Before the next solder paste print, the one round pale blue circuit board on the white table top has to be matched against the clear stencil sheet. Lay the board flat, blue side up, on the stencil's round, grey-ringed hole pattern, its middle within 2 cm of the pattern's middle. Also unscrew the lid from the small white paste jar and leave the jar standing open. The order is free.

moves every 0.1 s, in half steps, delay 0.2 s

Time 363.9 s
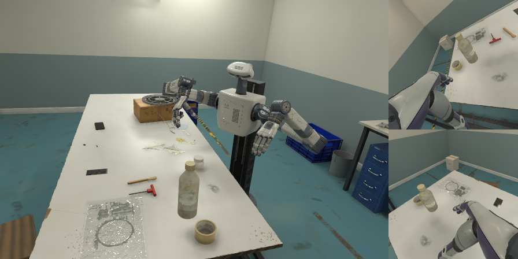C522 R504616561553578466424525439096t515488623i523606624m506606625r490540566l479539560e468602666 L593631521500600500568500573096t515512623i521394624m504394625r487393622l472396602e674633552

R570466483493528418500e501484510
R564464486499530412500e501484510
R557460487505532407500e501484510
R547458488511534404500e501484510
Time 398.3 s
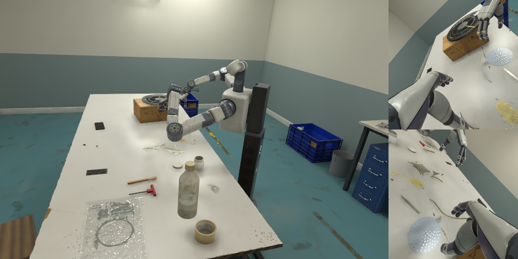C522 R484663761494600494431491428076t515501624i524592625m506592625r490540566l479539560e576594806 L463648683500600500563500423096t515512623i522394624m504394625r488393622l472396602e483649597

Rt500489498i493510498m500462459
Rm502479462
hold
Rm500499491
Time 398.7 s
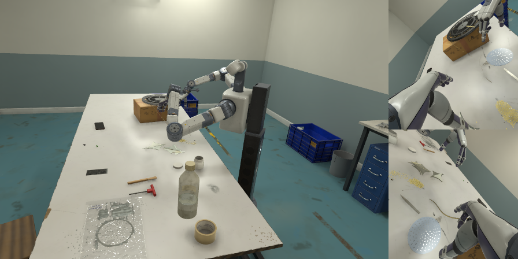C522 R484663761494600494431491428071t515490623i516605624m506547590r490540566l479539560e576594806 L463648683500600500563500423096t515512623i522394624m504394625r488393622l472396602e483649597

Rm500500497
hold
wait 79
R506524504500492500500t500504501i500495501 L524520530494492501500
R514550506500482500500t500516501i499483499 L550540560488482504500
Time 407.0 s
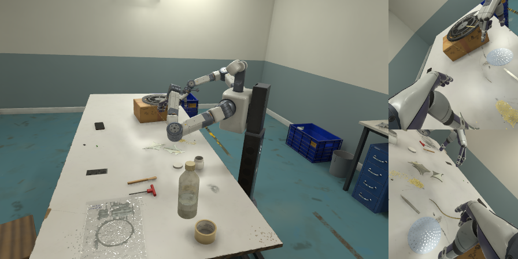C522 R484663761494600494431491428072t515488623i515606624m506544575r490540566l479539560e576594806 L463648683500600500563500423096t515512623i522394624m504394625r488393622l472396602e483649597

R516564510500478500500t500517498i499483498 L563548581487478504500e470492584
R514560511498478501500t500514494i500486490 L562548579487478504500e469464580
R516558505500478500500t500510489i500494492 L561548572487478504500e469456580
R516560505500478500500t500503495i500496492 L563548572487478502500e473452594
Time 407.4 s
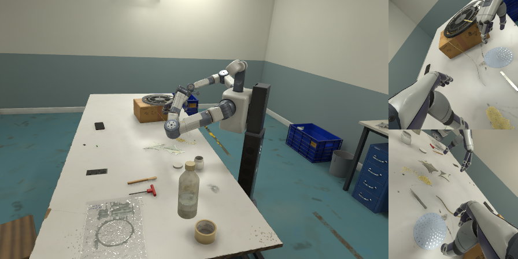C522 R487673763495600493441492420047t515504623i515588623m506544575r490540566l479539560e575600808 L472656695499600492572496431096t515512623i522394624m504394625r488393622l472396602e479649608

R514560506500480500500t500504492i500497494 L560548575487480502500e481450606
R513556507500482500500t500504497i500496498m500500499l500500499 L558550576486480503500e488448611
R508546503500488500500t500510497i501492499m500500497r500500498l500500498 L560550575487478504500e498442622
R503534501t500502500i500499500m500499500r500500501l500501500 L558548572488478504500e512448622
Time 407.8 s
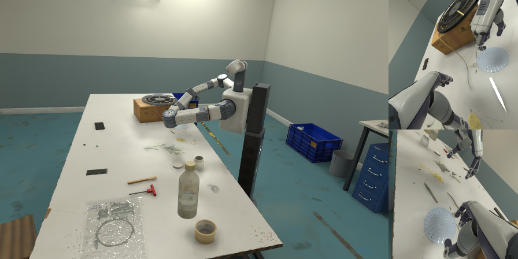C522 R490686764496600492454491412036t515511613i515581612m506544575r490540566l479539560e573609809 L485667710499598482582491444096t515512623i522394624m504394625r488393622l472396602e474639628

R500530500t501504499i501496498m500500499r500500499l500500499 L543554564490482503500e519456605
R500530500t501505498i501495498m500500497r500500497l500500497 L524558553492486502500e521466581
R502532499m500500497r500500497l501500497 L499560538e515482548
R500528500t499495499i499506500m500500502r500500502l500500502 L481556525500498500500e506502517
